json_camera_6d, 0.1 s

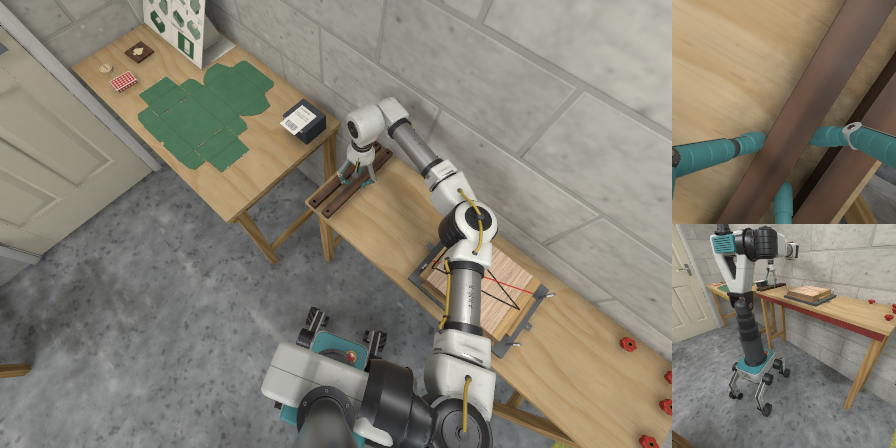R 74 -149 1068, 1 36 93, -73 -64 25, 42, tips 0 -23 202, 26 14 199, -26 14 200. Base. Head 20 69. Camera 1784, 0 -36 -93
{"arm": {"position": [0.074, -0.149, 1.068], "rotation": [-0.685, 0.680, -0.261, -0.728, -0.637, 0.252], "gripper": 0.042, "thumb": [0.000, -0.023, 0.202], "index": [0.026, 0.014, 0.199], "middle": [-0.026, 0.014, 0.200]}, "base": [0.000, 0.000, 0.000], "head": [0.342, 1.196]}

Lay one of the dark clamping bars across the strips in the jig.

{"arm": {"position": [0.063, -0.154, 1.025], "rotation": [-0.685, 0.680, -0.261, -0.728, -0.638, 0.250], "gripper": 0.027, "thumb": [0.000, 0.003, 0.195], "index": [0.019, -0.006, 0.195], "middle": [-0.019, -0.006, 0.195]}, "base": [0.000, 0.000, 0.000], "head": [0.342, 1.197]}
